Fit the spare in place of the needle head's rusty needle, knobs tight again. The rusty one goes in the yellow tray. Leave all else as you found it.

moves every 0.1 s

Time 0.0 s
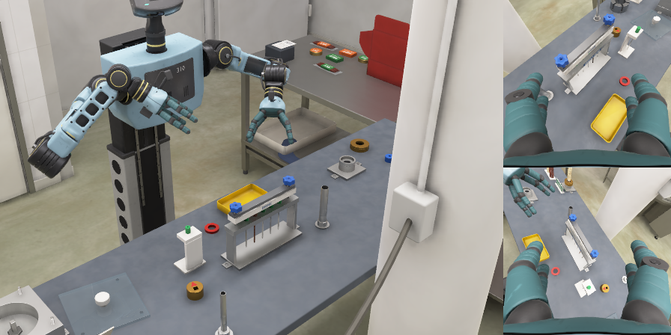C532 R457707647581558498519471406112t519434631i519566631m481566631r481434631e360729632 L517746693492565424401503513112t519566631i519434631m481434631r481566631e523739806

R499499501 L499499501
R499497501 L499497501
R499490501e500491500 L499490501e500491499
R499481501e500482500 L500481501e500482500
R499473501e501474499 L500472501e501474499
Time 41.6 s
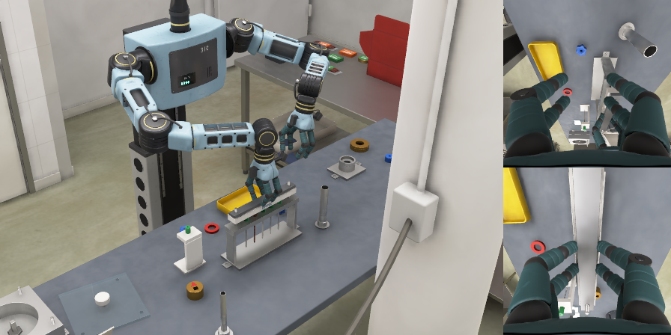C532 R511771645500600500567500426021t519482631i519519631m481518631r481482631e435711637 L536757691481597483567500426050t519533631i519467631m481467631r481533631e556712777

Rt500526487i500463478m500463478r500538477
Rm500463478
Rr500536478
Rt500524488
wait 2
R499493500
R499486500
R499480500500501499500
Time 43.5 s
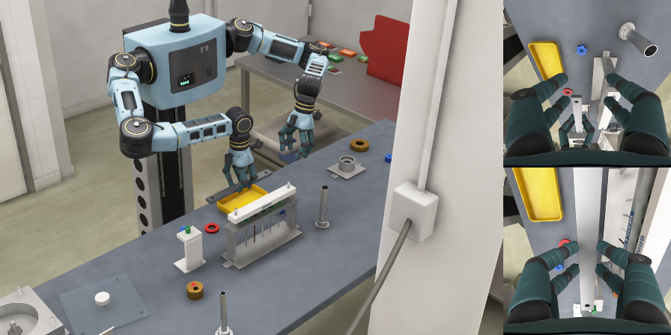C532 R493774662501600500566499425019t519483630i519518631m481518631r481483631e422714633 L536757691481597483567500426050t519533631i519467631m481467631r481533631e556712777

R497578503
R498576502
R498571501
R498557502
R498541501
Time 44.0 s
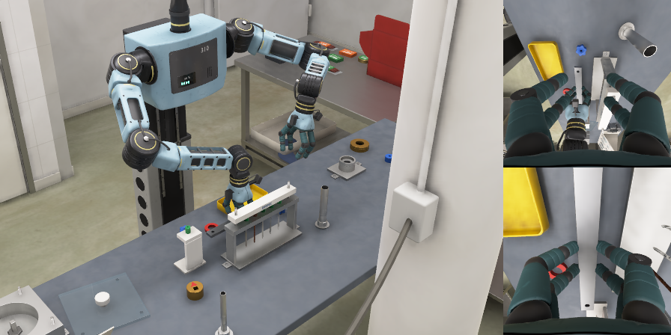C532 R492806663500600500566500425019t519483630i519518631m481518631r481483631e424726639 L536757691481597483567500426050t519533631i519467631m481467631r481533631e556712777

R499527501
R499519500t500518493i500471485m500471485r500529485
Rt500506498i500489496m500489496r500510496
R499504500t500499500i500501500m500501500r500499500
Rt500497500i500503500m500503500r500497500
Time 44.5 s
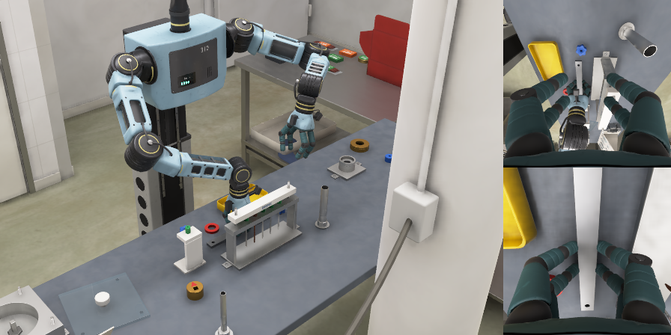C532 R492814663500600500567500425022t519482630i519520631m481519631r481482631e424729642 L536757691481597483567500426050t519533631i519467631m481467631r481533631e556712777

Rt500495500i500505500m500505500r500495500
Rt500491500i500509500m500509500r500490500
Ri500509500m500510500r500489500
Ri500509500m500510500r500489500
Rr500491500
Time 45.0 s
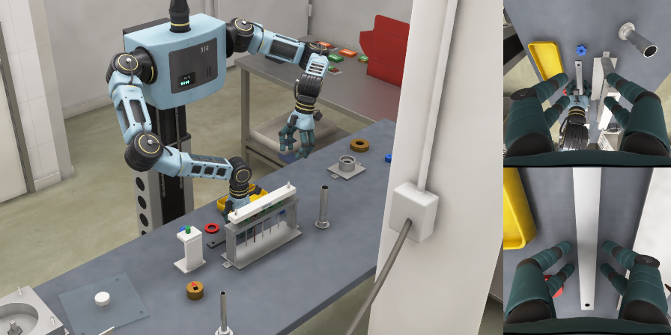C532 R492814663500600500567500425040t519472630i519529631m481528631r481472631e425729642 L536757691481597483567500426050t519533631i519467631m481467631r481533631e556712777

Ri500504500m500505500
hold
Rt500500501m500501501r500499501
Rt500502500i500498500m500498500r500501500
Rt500511498i500482497m500482497r500518497
Rt500520494i500468490m500468490r500532490
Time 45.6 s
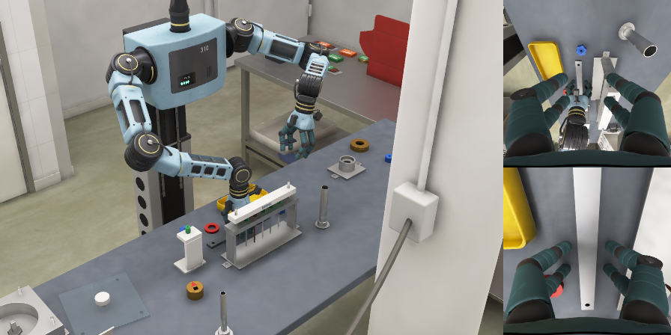C532 R492814663500600500567500425038t519474630i519529631m481530631r481470631e424729642 L536757691481597483567500426050t519533631i519467631m481467631r481533631e556712777

Rt500520493i500467488m500467488r500533488
R499499501t500491502i500509502m500509502r500492502
Rt500488503i500513503m500513503r500489503
Rt500487503i500514503m500514503r500487503
R499499500r500492502
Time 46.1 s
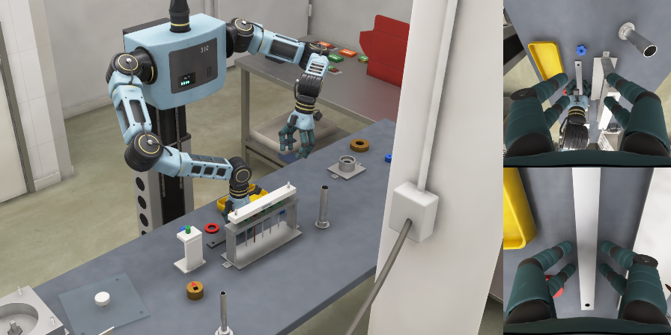C532 R492814663500600500567500425039t519472631i519527631m481527631r481473631e424729642 L536757691481597482567500426050t519533631i519467631m481467631r481533631e556712777

R499492500r500498501
R499482500r500501500 L499499499
R498465499t500502500i500499500m500499500 L495499492
R496451498500502498500t500505499i500495499m500495499r500506499 L490499483
R492440493501505494500t500506499i500494499m500494499 L482499467
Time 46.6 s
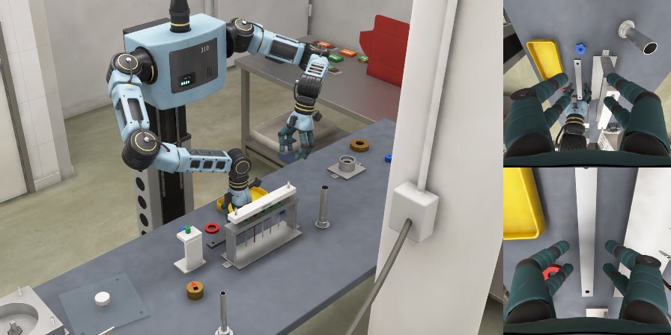C532 R492804663501600500566499425045t519470632i519531632m481531632r481472631e422726639 L535757689481597483567500426050t519533631i519467631m481467631r481533631e556712774

R486436487503510489500t500506500i500494500m500494500r500505500 L475498453
R479438479506514484500t500505500i500495500m500495500 L470497442
R474442474508518480500t500503499i500495499m500495499r500505499 L466497436
R470447471510520478500t500510497i500484495m500484495r500516495 L465497434
R469450471512521477500t500501500i500499500m500499500r500501500 L464499434
